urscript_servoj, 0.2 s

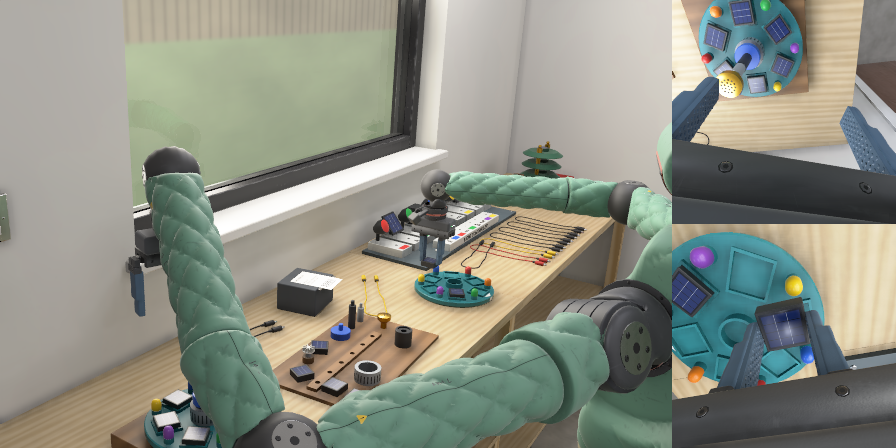R joints 88 38 -88 88 89 -91 120, 875 -186 93, 0 0 -100, 94 35 0, 39. L joints -19 87 46 105 94 -116 14, 546 715 310, 0 0 -100, 0 100 0, 110. Torso joints 557. Base. Camera -465 1154 804, 76 -57 -31, -59 -81 4
servoj([1.5440, 0.6667, -1.5287, 1.5400, 1.5487, -1.5886, 2.0895]) # right
rq_move(165) # right
servoj([-0.3279, 1.5220, 0.7958, 1.8267, 1.6430, -2.0287, 0.2468]) # left
rq_move(0) # left
set_torso([0.557])
set_base([0.000, 0.000, 0.0000])

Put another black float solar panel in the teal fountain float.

servoj([1.5131, 0.6736, -1.5340, 1.5008, 1.5210, -1.5612, 2.0438]) # right
rq_move(178) # right
servoj([-0.3279, 1.5214, 0.7958, 1.8261, 1.6424, -2.0290, 0.2458]) # left
set_base([0.000, 0.000, 0.0001])
